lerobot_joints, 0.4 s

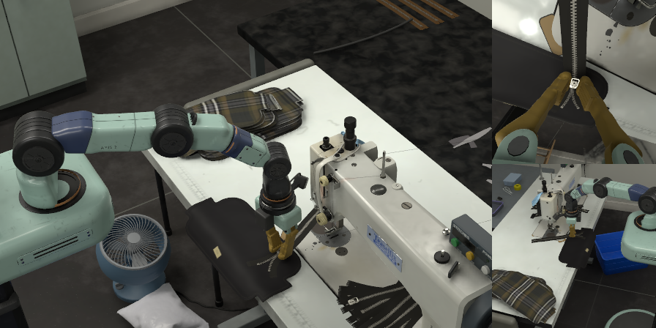R joints 20 86 42 0 51 -31, 434 -136 21, 0 0 -100, 18 -98 0, 11. Torso joints 761. Camera -122 -1134 1184, 34 69 -64, 87 -49 -6
{"j1.pos": 20.0, "j2.pos": 85.8, "j3.pos": 42.5, "j4.pos": 0.0, "j5.pos": 51.5, "j6.pos": -30.6, "grip.pos": 11, "t1.pos": 760.8}

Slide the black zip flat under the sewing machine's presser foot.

{"j1.pos": 20.0, "j2.pos": 85.8, "j3.pos": 42.5, "j4.pos": 0.0, "j5.pos": 51.4, "j6.pos": -30.6, "grip.pos": 19, "t1.pos": 760.8}
